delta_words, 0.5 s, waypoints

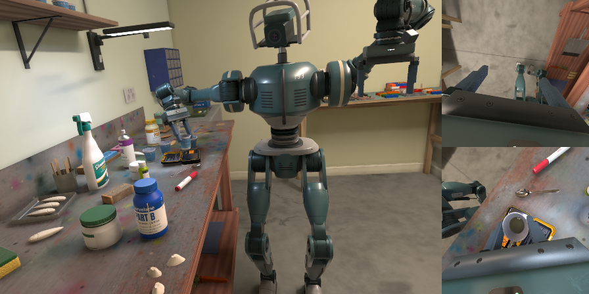R -177 286 1116, 32 89 -33, -72 0 -70, 47. L 438 122 777, 0 100 0, -98 0 21, 110. Base. Camera 392, -3 29 96, 100 10 0

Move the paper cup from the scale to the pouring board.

R left 80 up 88 away 36 cw 17 close 4 L right 0 B500500500
